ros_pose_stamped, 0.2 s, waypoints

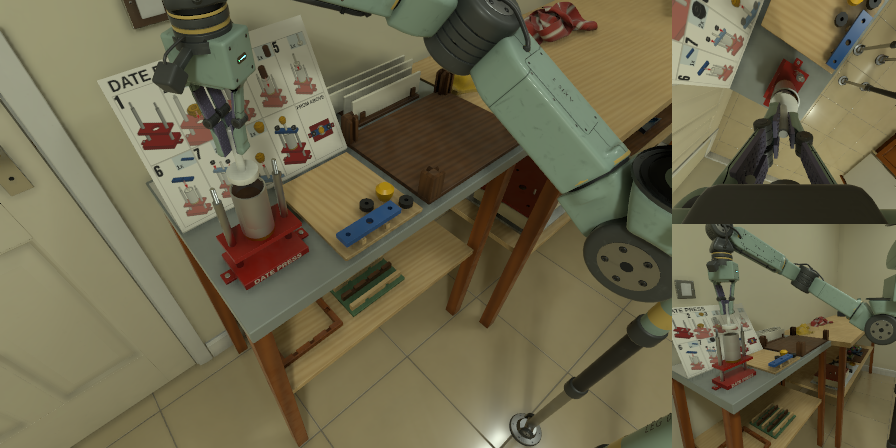R 730 224 260, 1 -1 -100, -96 -29 -1, 9. Base. Camera 331 482 575, 44 -51 -74, -78 -62 -4
pose: {position: {x: 0.7299, y: 0.2243, z: 0.2599}, orientation: {x: -0.802, y: 0.597, z: -0.005, w: 0.000}}
gripper: {position: 0.0091}
base: {forward: 0.0000, left: 0.0000, turn_left: 0.000}

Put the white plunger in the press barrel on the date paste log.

pose: {position: {x: 0.7282, y: 0.2258, z: 0.2546}, orientation: {x: -0.802, y: 0.598, z: -0.001, w: 0.000}}
gripper: {position: 0.0000}
base: {forward: 0.0000, left: -0.0001, turn_left: 0.000}
